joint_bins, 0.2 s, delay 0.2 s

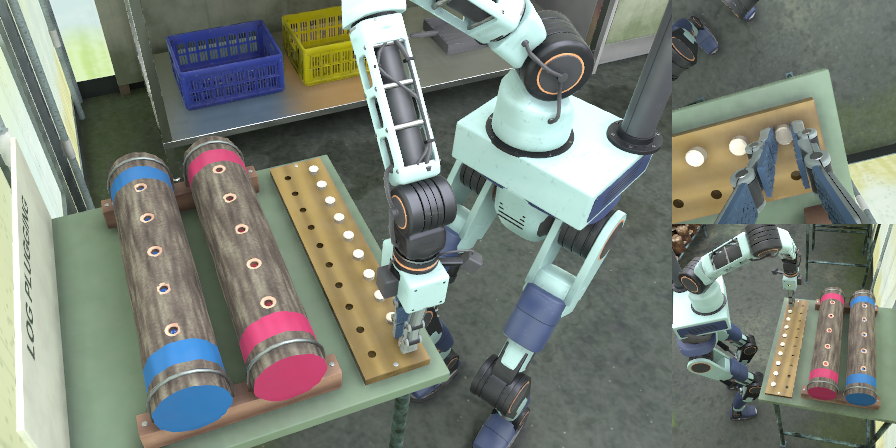R joints -142 -51 -123 126 -69 44 92, 405 66 42, 0 0 -100, 40 91 0, 18. Torso joints 358. Base. Camera 893 420 887, -49 -51 -71, -72 69 0

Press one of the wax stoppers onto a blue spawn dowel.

143 137 147 121 150 143 106 0 128 128 128 128
